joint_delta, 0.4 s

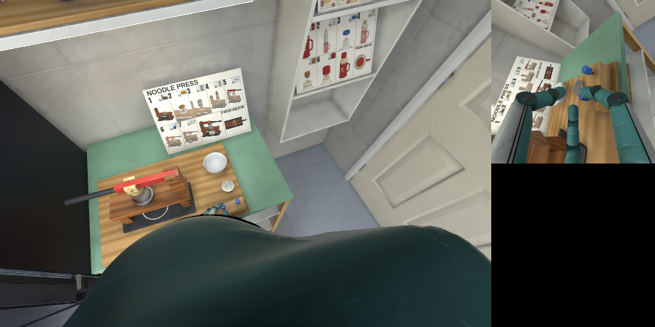R joints -46 -8 62 -103 -107 -58, 356 -58 111, 58 -74 -34, -21 27 -94, 28, tips 0 -23 152, 19 11 153, -19 11 152. Torso joints 832. Base. Camera 89 -30 890, 44 -22 -87, -45 -89 0

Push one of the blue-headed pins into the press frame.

R544525424490522559501t500500500i500500500m500500500 B500500500
